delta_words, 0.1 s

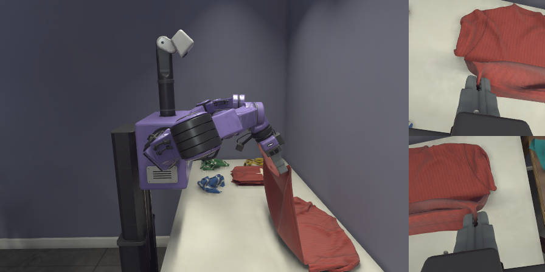R 247 300 847, 47 88 -1, -2 0 -100, 4. L 257 301 1268, 47 88 -1, -3 0 -100, 4. Base. Camera 1456, -1 21 98, 100 3 0

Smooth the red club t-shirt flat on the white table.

R right 0 close 2 L right 1 tipaway 0 close 3
